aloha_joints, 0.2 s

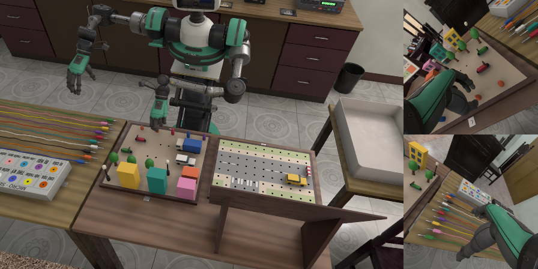R joints 85 98 -65 119 77 -68 35, 460 -422 1024, 1 0 -100, 98 -17 1, 96, tips 15 -12 123, 21 106 124, 4 106 125, -13 107 122, -28 104 102. L joints 74 11 -82 100 30 -95 84, 476 -90 864, 1 0 -100, -100 -3 -1, 26, tips 15 -27 124, 24 -68 125, 6 -67 125, -10 -40 66, -22 -39 59. Torso joints 226. Base. Camera 1331 264 1790, -67 -10 -73, -21 98 5
[1.298, 0.184, -1.425, 1.746, 0.519, -1.652, 1.468, 0.27, 0.015, -0.027, 0.124, 0.024, -0.068, 0.125, 0.006, -0.067, 0.125, -0.010, -0.040, 0.066, -0.022, -0.039, 0.059, 1.484, 1.704, -1.126, 2.077, 1.341, -1.188, 0.606, 1.00, 0.015, -0.012, 0.123, 0.021, 0.106, 0.124, 0.004, 0.106, 0.125, -0.013, 0.107, 0.122, -0.028, 0.104, 0.102, 0.226, 0.000, 0.000, 0.000]

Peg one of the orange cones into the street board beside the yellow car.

[1.291, 0.184, -1.425, 1.737, 0.521, -1.643, 1.466, 0.27, 0.015, -0.026, 0.124, 0.023, -0.067, 0.125, 0.006, -0.067, 0.125, -0.010, -0.040, 0.066, -0.021, -0.040, 0.059, 1.483, 1.703, -1.126, 2.077, 1.341, -1.188, 0.606, 1.00, 0.015, -0.012, 0.123, 0.021, 0.106, 0.124, 0.004, 0.106, 0.125, -0.013, 0.107, 0.122, -0.028, 0.104, 0.102, 0.226, 0.000, 0.000, 0.000]
